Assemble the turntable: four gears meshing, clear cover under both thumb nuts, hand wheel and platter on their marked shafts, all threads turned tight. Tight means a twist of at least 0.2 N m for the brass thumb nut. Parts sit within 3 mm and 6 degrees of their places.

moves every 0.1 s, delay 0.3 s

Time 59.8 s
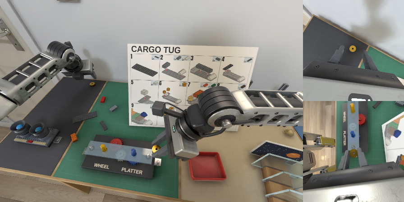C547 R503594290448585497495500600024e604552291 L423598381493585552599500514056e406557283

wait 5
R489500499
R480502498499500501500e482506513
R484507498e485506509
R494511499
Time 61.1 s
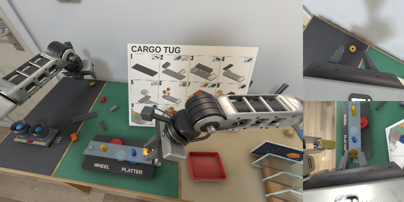C547 R497598289447585496495501600024e598555294 L423598381493585552599500514056e406557283

hold
hold
R500501500500500500513
hold
hold
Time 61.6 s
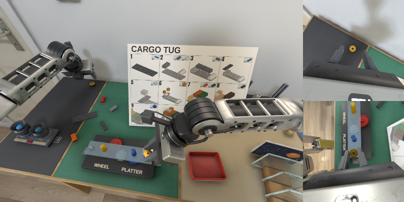C547 R497599289447585497495501600024e598556294 L423598381493585552599500514056e406557283

hold
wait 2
R502487502 L499508504500500500493
R504475504500503499500 L499516507
R505476512499515496500 L500522508500500501500
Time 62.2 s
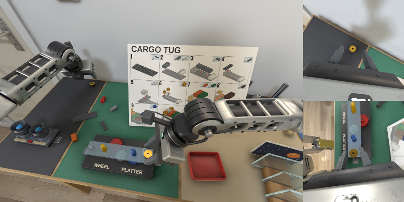C547 R497600289447585497495501600037e598556294 L423598381493585552599500514056e406557283

R506482520497528493500 L500523508
R508485527496535493500 L500520505
R509486530497538493500e486489514 L500515502
R509487529499538495500e484491513 L500508501
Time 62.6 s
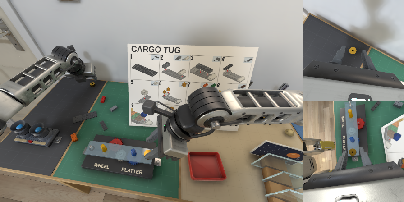C547 R499591293451587504511502599037e596552297 L423606384492585552599501513049e410558285

R508488526501536497500
R506491520502529499500
R504494514501521500500
R503497507500511500500
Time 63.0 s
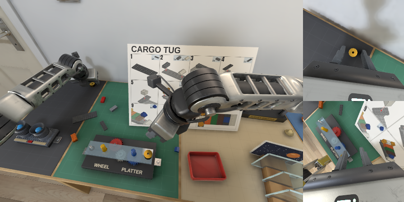C547 R502585306467591525563502578037e590549302 L423612385492585552599501513049e412560286

hold
hold
hold
L500500500500500500460
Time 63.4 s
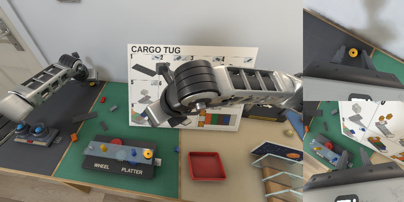C547 R504583311475591534581501559037e587549304 L423611385492585552599501513049e412560286

L500500500500500500460
L500500500500500500460
L500500500500500500490
L500500500500500500490
L500500500500500500490
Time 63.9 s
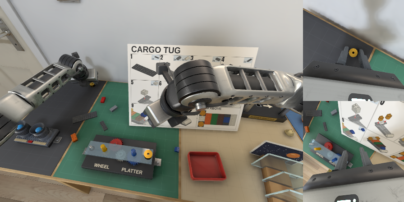C547 R504583311475591534581501559037e587549304 L423611385492585552599501513025e412560286

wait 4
L501488498
L503477493500499499500
L510477474498494498500
L518483453495489497500
L521488443493486497500
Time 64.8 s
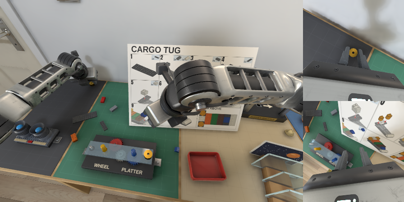C547 R504583311475591534581501559037e587549304 L423606383492585552599500514024e410559285

L522491441494485498500
L522492440495484499500
L521492439495484499500
L520491439495483500500e492497495
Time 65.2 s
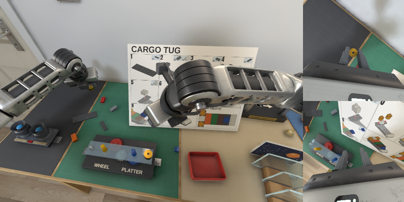C547 R504583311475591534581501559037e587549304 L432600361486589544594498533024e401561276

L520491439497483501500e491485502
L520490440499483502500e493480507
L519490440500482503500e500479513
L519489441501482503500e507477519
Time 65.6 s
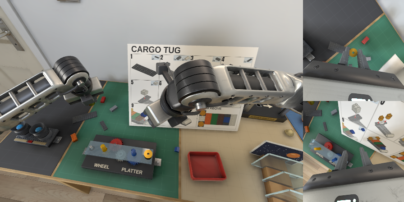C547 R504582311475591534581501559037e587549304 L442596334477591535583500555024e397560273

L520490443502482504500e514462530
L518491448504483504500e524450536
L514493455505485505500e531454534
L508503470503490503500e526470522
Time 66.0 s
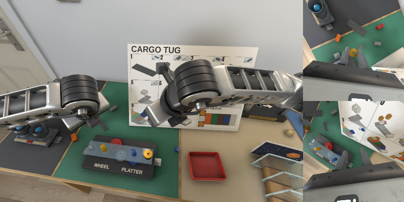C547 R504582311475591534581501559037e587549304 L451591308464588530566501575024e399548282

L503512485e515486510
L501511494e506497503
Le503498501
L501501500
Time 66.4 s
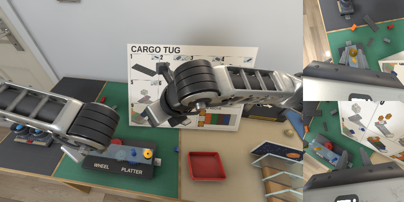C547 R504582311475591534581501559037e587549304 L454592294455585529554500584024e409534292

hold
hold
hold
hold
hold
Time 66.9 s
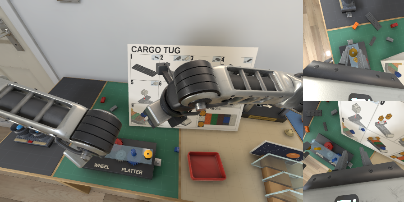C547 R504583311475591534581501559037e587549304 L455593294456585528554500584024e409534292

hold
L493502505500500501500e495493498
L487505509e492485496
L490508507
L496511502
L499512500
L500510500
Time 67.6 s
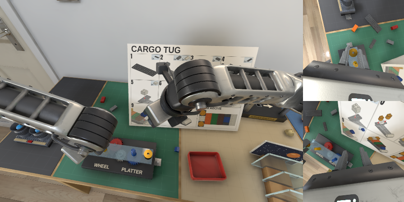C547 R504582311475591534581501559037e587549304 L451595296455585528554500584024e407530291

L501506500
hold
L500501501
L500501501500500500500
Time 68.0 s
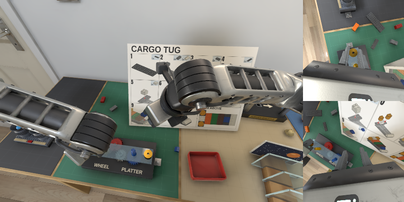C547 R504582311475591534581501559037e587549304 L451599296455585528554501584024e407533291

hold
hold
L500501501500500500513
hold
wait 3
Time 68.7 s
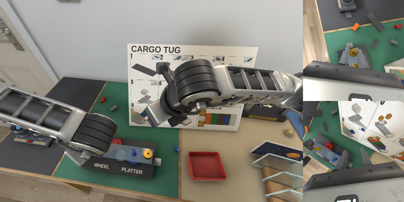C547 R504582311475591534581501559037e587549304 L451599296455585529554500584037e407533291

hold
L501488499500500500508
Re500499500 L502477497499499499500e500479501
Re501499500 L500478495495492491500e485473491
L498483493491484481500e465482475
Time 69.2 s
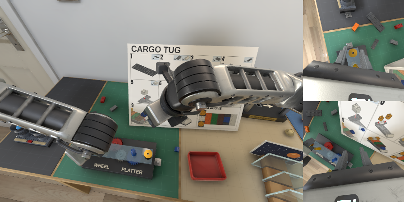C547 R504582311475591534581501559037e587549304 L451599296455585528554501584038e407532291

L498487495490479476500
L501489499491478474500
L503493503492481476500e468511466
L504498504494485481500e478511474
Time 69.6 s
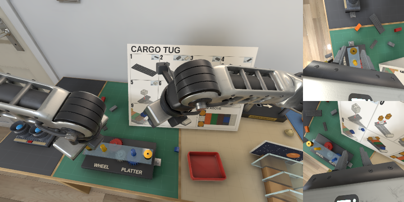C547 R504582311475591534581501559037e587548304 L451590294469594514539499592045e395524282

L503509503497492490500
L501516501500497497500
L500512500
hold
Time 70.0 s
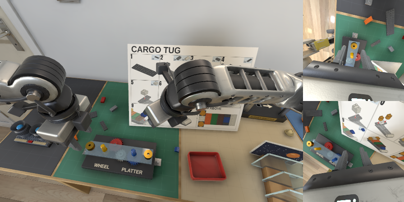C547 R504583311475591534581501559037e588549304 L452588295499600500513501599045e385529271

hold
hold
hold
hold
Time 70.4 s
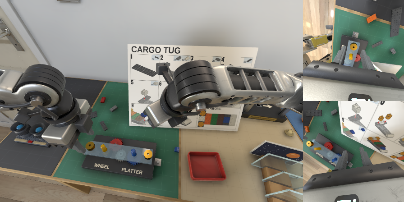C547 R504583311475591534581501559037e587549304 L452592295500600500512500599045e385530270

hold
L500509501
L500519501
L499521500
L500517500
L500510500
hold
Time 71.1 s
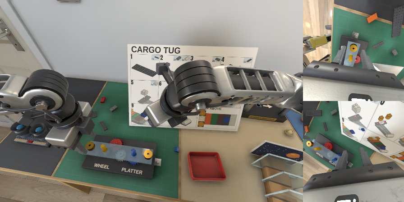C547 R504583311475591534581501559037e587549304 L452598295500600500512500599045e385533271

hold
hold
L500500500500500500460
L500500500500500500460
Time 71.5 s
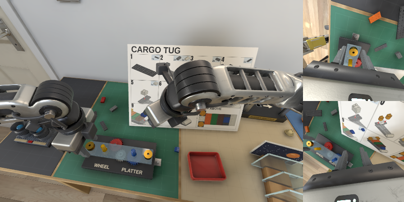C547 R504583311475591534581501559037e587549304 L452601295500600500512500599045e385535271

L500500500500500500475
hold
hold
hold
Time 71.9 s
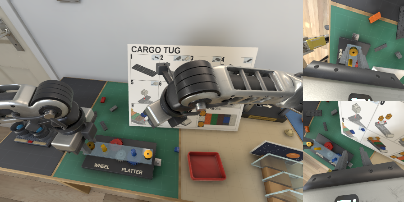C547 R504583311475591534581501559037e587549304 L452601295500600500512500599024e385534271

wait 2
R499500498502492496508
R498501496503481492500
R497501493504470489500
R496501491505462486500
R496502491506457485500
R496502491506455485500
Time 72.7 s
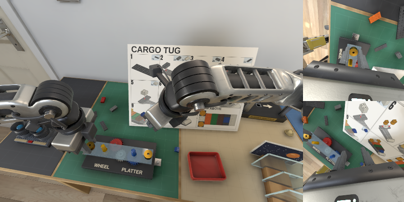C547 R503583309476592531562490578045e586546305 L452601295500600500512500599024e385534271

R496501491506455486500
R496501491505454487500
R497501491504454487500
R497501491505454488500
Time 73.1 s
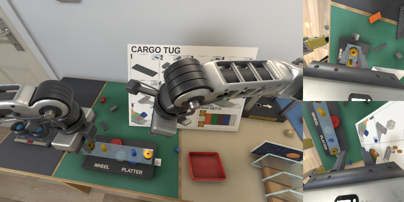C547 R501584305478595524496474597045e583540308 L452601295500600500512500599024e385534271

R497502491505454488500
R498502491505454487500
R498501491504453489500
R497501491502453491500
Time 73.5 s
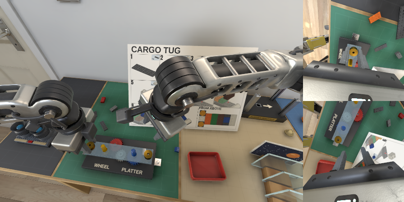C547 R500584301482597517430475567045e579536310 L452601295500600500512500599024e385535271

R498501491501453492500
R498501492501453492500
R498501492502453492500
R498502492501452493500
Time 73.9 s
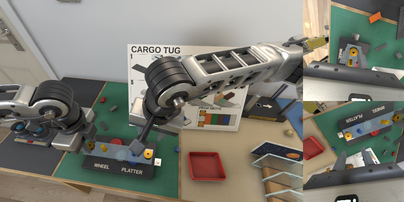C547 R499585297487599511401487502045e576532311 L452601295500600500512500599024e385534271

R499501493501452493500
R499501493501453493500e488491503
R499501492500453494500
R499502492498454495500
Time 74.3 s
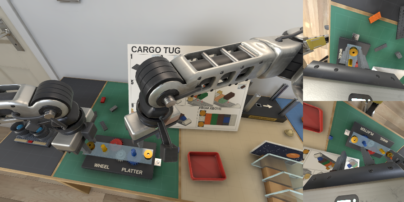C547 R498585293493600505424498435045e571529312 L452601295500600500512500599024e385534271

R499504493498461496500
R499508495499470497500
R500513498499483498500
R500517499
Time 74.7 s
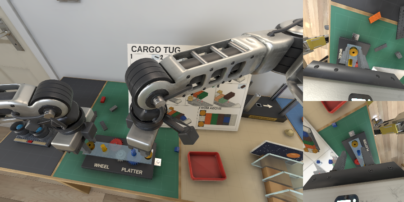C547 R498586290499600501481501402045e567528313 L452601295500600500512500599024e385534271

R500512500
R500504500
hold
hold
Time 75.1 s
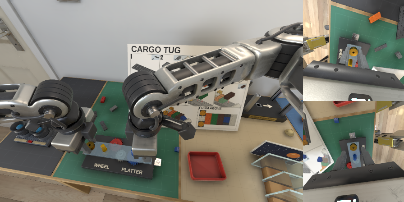C547 R498592289501600500496500400045e565531313 L452601295500600500512500599024e385534271

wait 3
R500509500
R501518500500500501500
R500520500
R500518500
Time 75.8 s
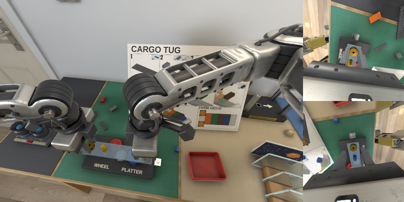C547 R498592289500600500496500400045e565532313 L452601295500600500512500599024e385534271

R500511500
hold
hold
hold
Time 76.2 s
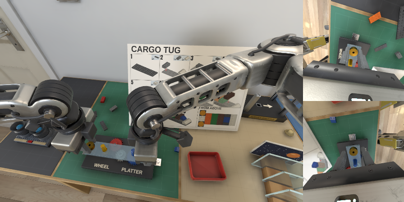C547 R498601289500600500496500400045e566536313 L452601295500600500512500599024e385534271

R500499500501500500460
R500500500501500500460
R500500500500500500460
hold
hold
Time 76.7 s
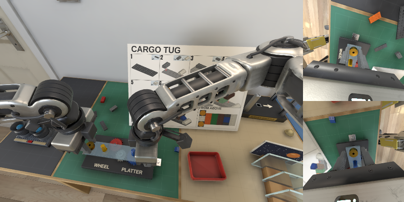C547 R498601289500600501496501400026e566536313 L452601295500600500512500599024e385534271

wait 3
R500500500500524500500
R500500500500548500500
R500500500499556500500
R500500500499556500500 L500500500500504500500
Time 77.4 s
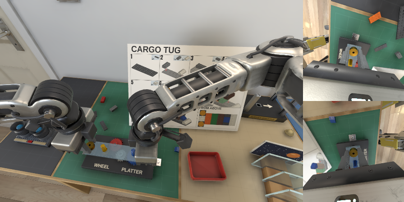C547 R498601289500600501491501400024e566536313 L452601295500600500512500599024e385534271

R500500500500556500500 L500500500500523500500
R500500501500557500500 L500500500500543500500e500495501
R500501501500557501500 L500500500500551500500
R500501501500557501500 L500500500500552500500
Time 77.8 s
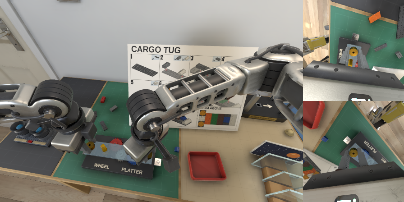C547 R498601289500600500419500441024e566541312 L452601295500600500520500598024e385534271

R500501501500557500500 L500500500499553500500e499494501
R500501501500557500500 L500500500499553500500
R500501501500556500500 L500500500500553500500
R500501501500556500500 L500500500500553500500
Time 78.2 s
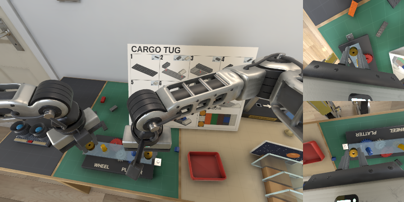C547 R498601289500600500403500524024e567546311 L452601295500600500582500557024e386532271

R500501501500557500500 L500500500500553500500e502494502
R501501500500557500500 L500500500500553500500
R501501500500557500500 L500500500499553500500
R501501500500557500500 L500500500499553500500
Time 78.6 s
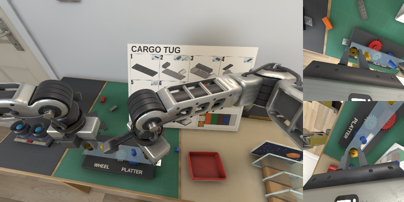C547 R498601289500600500455500589024e567551309 L452601295500600500598500479024e386530272

R500501500500556500500e500505498 L500500500500553500500e500494501
R500501500500556500500e500501500 L500500500500553500500
R500501500500557500500e500501500 L500500500500553500500
R501501500500557500500e500499500 L500500500500552500500
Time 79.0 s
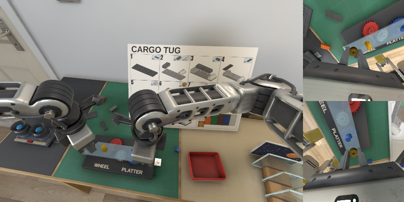C547 R498601289500600500539500592024e567555308 L452601295500600500552500415024e386529272

R500501500500556500500 L500500500499553500500
R500501500500556500500e500499501 L500500500499553500500
R500501500500557500500 L500500500500553500500
R500501500500557500500 L500500500500553500500
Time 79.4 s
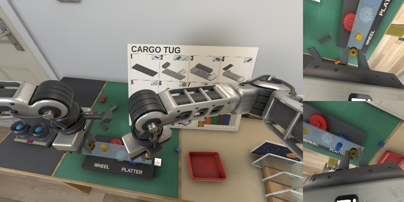C547 R498601289500600500596500530024e567556307 L452601295500600500475500403024e387527273

R500501500500557501500 L500500500499553500500e502494502
R500501500500552500500 L500500500499549500500
R500501500500532500500 L500500500500530500500
R500501500500511500500 L500500500500510500500
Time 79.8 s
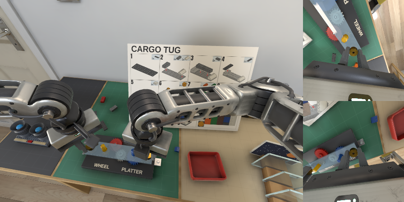C547 R498601289500600500584500446024e567559306 L452601295500600500412500452024e387525273

R500501500500502500500
hold
R500501500500496500510 L500500501500496500510
R500501500500477500500 L500500500500477500500
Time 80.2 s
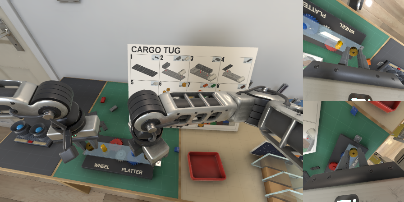C547 R498601289500600500557500418024e567562305 L452601295500600500401500487024e387525273

R500500500500456500500 L500500500500456500500
R500499500500447500500 L500500500500447500500e500501500
R500500500500446500500 L499500500500445500500
R500500500500446500500 L500500500500445500500
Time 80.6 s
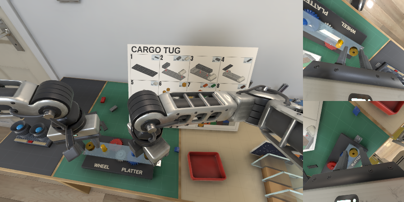C547 R498602289500600500575500434034e567559306 L452601295500600500407500463034e387526273

R500499500500446500500 L500500500500445500500
R500499500500446500500 L500500500500445500500e499503500
R500500500500446500500 L500500500500444500500
R499500500500446500500 L500499500500445500500
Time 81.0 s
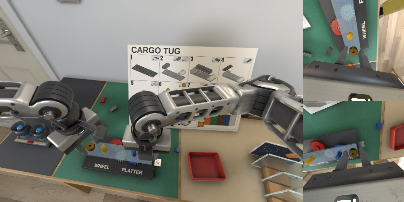C547 R498602289500600501599500510034e567553308 L452602295500600500465500406034e386528272

R500499500500446500500 L500499500500445500500
R500499500500446500500 L500500500500445500500e501503500
R500500500500446500500 L500500500500445501500
R500500500500446500500 L500500500500445500500
